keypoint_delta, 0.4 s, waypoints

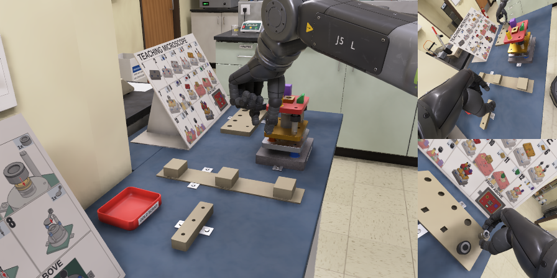R 140 395 1284, 0 100 0, -99 0 13, 24, tips 16 27 125, 24 66 126, 6 67 126, -10 41 66, -21 39 60. L 90 236 620, 1 100 0, 38 0 -92, 17, tips 15 -24 124, 15 -69 126, 6 -43 74, -10 -40 66, -21 -39 60. Base. Camera 439, -1 40 92, 100 2 0

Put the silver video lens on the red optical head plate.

R499500500476500502524500496t499508500i500489500m500491500r500500500l500500500 L500500500500500500500500500t500500500i500500500m500500499r500500500l500500499 B500500500
